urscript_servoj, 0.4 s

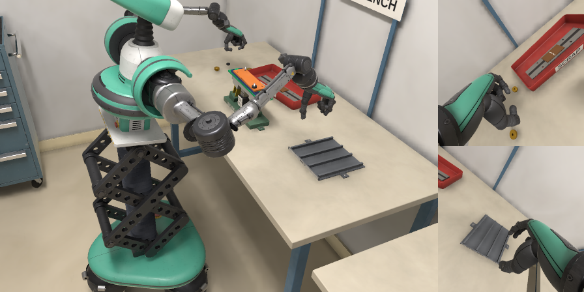R joints 93 88 -65 109 82 -74 22, 491 -410 1074, 1 0 -100, 100 -1 1, 65, tips 15 6 125, 24 86 126, 6 87 125, -10 40 66, -21 39 59. L joints 112 71 -100 103 74 -60 36, 571 326 988, 0 0 -100, -100 2 0, 17, tips 17 -24 107, 17 -69 108, 6 -43 74, -10 -40 66, -21 -39 59. Torso joints 231. Base. Camera -279 -1309 1750, 35 73 -58, 91 -41 2
servoj([1.6192, 1.5397, -1.1280, 1.9060, 1.4389, -1.2968, 0.3880]) # right
rq_move(82) # right
set_thumb([0.015, 0.006, 0.125]) # right
set_index([0.024, 0.086, 0.126]) # right
set_middle([0.006, 0.087, 0.125]) # right
set_ring([-0.010, 0.040, 0.066]) # right
set_little([-0.021, 0.039, 0.059]) # right
servoj([1.9472, 1.2403, -1.7516, 1.7924, 1.2952, -1.0447, 0.6236]) # left
rq_move(210) # left
set_thumb([0.017, -0.024, 0.107]) # left
set_index([0.017, -0.069, 0.108]) # left
set_middle([0.006, -0.043, 0.074]) # left
set_ring([-0.010, -0.040, 0.066]) # left
set_little([-0.021, -0.039, 0.059]) # left
set_torso([0.231])
set_base([0.000, 0.000, 0.0000])

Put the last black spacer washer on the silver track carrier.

servoj([1.6192, 1.5388, -1.1280, 1.9051, 1.4386, -1.2971, 0.3876]) # right
rq_move(81) # right
set_thumb([0.016, 0.006, 0.125]) # right
set_little([-0.021, 0.039, 0.058]) # right
servoj([1.8281, 1.2548, -1.7391, 1.5268, 1.4156, -0.8916, 0.3260]) # left
set_ring([-0.010, -0.041, 0.066]) # left
